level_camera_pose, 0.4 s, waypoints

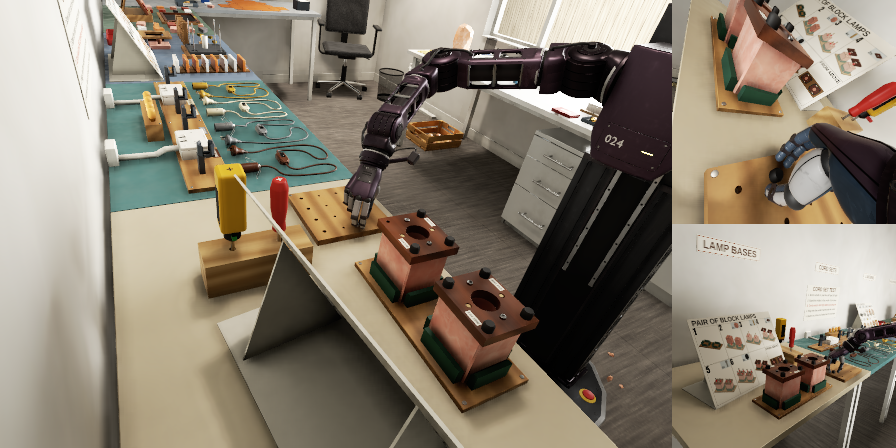R 111 490 728, 0 100 -1, -41 0 -91, 28, tips 13 19 104, 20 60 106, 5 60 105, -8 34 55, -18 32 50. Base. Camera 519, 6 57 82, 99 -10 0
R528623432500600499459500409028t500500500i500500500m500500500r500500500l500500500 B500500500

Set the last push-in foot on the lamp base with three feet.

R528624432500600499459500409025t500502500i500497500m500497500
